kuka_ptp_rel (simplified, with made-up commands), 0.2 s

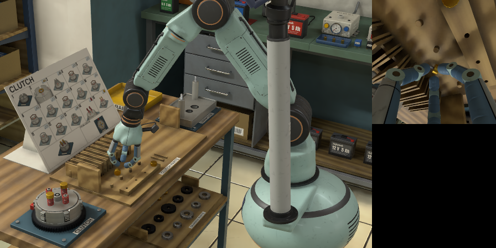R joints -15 26 116 -14 20 -90, 463 115 56, 21 0 -98, -45 89 -10, 16, tips 0 -16 147, 14 8 146, -14 9 147. Torso joints 293. Base. Camera -476 1502 1049, 41 -79 -46, -88 -47 3

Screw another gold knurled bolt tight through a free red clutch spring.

PTP_REL {A1 0.04, A2 -0.02, A3 -0.13, A4 0.13, A5 0.14, A6 -0.17}
GRIP(17.1)
